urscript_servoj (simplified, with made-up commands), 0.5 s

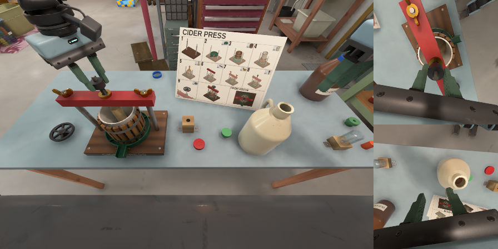R joints 147 64 -94 108 108 -105 28, 452 -347 1050, 0 0 -100, -30 95 0, 46. L joints -15 138 55 104 121 -82 105, 489 240 1024, -1 0 -100, -82 57 1, 31. Torso joints 361. Base. Head 0 56. Camera 201 0 1250, 56 0 -83, 0 -100 0
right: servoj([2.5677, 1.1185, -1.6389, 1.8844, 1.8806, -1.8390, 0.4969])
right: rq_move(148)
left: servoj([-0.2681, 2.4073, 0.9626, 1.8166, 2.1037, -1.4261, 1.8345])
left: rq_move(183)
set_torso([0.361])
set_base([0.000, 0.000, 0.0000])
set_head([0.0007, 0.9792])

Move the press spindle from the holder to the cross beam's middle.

right: servoj([2.5666, 1.1192, -1.6395, 1.8838, 1.8798, -1.8382, 0.4954])
left: servoj([-0.3343, 2.3871, 1.0321, 1.8289, 2.0455, -1.4533, 1.3711])
left: rq_move(254)
set_base([0.000, 0.000, -0.0005])
set_head([-0.0012, 0.9791])
